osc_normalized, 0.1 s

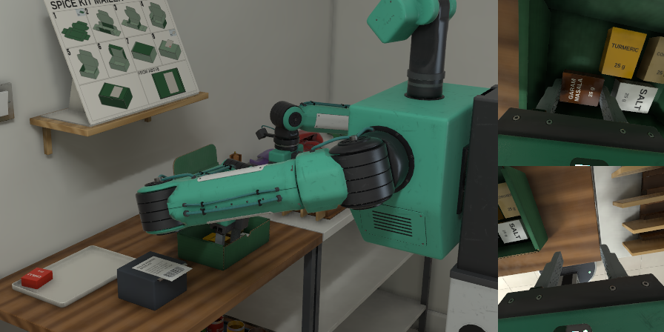R 505 -226 942, 0 -1 -100, 0 -100 1, 60. L 538 11 845, 14 -1 -99, 1 -100 1, 58. Base. Camera -468 1474 1652, 51 -80 -31, -84 -54 1

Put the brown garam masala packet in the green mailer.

[0.000, 0.000, 0.000, 0.000, 0.000, 0.000, -0.08, 0.002, 0.002, -0.003, 0.000, 0.000, 0.000, -0.31, 0.000, 0.000, 0.000]
